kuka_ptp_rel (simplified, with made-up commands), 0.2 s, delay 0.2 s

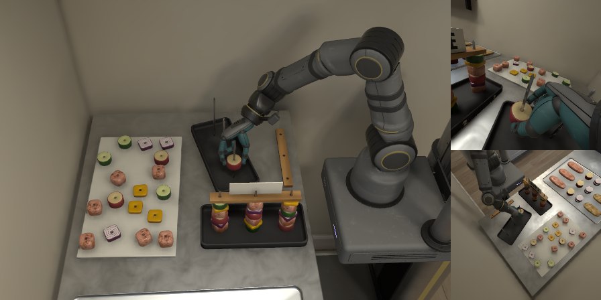R joints 2 13 -32 128 75 52 -80, 427 -58 74, -2 51 -86, 100 4 0, 23, tips 12 14 105, 12 61 105, 5 38 52. Torso joints 531. Base. Camera 486 774 1055, -3 -66 -75, -100 3 1

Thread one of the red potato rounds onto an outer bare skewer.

PTP_REL {A1 0.23, A2 1.39, A3 0.42, A4 0.01, A5 1.58, A6 0.14, A7 -1.56}
GRIP(7.4)
